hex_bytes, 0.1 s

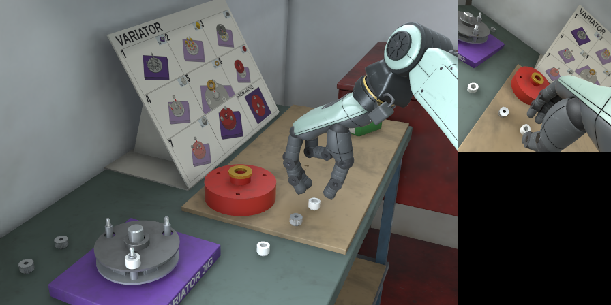R 140 424 761, 0 100 0, -84 0 54, 26, tips 19 33 149, 30 79 150, 8 79 150, -13 48 80. Camera 1278, 0 43 90, 100 0 0

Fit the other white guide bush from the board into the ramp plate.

7FE801839800800800C71800800800800800800800800800800800800
